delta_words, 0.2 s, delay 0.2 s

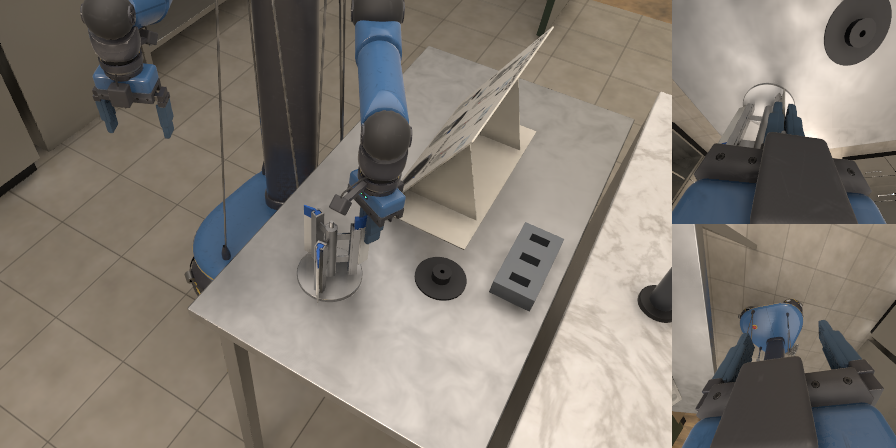R -334 733 845, 0 100 0, -99 0 11, 94. L 85 826 681, -4 100 -2, 55 0 -83, 7. Base. Camera 934, 2 76 65, 100 -3 0

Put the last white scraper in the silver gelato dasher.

L right 1 down 23 tipaway 0 close 7 B500500500
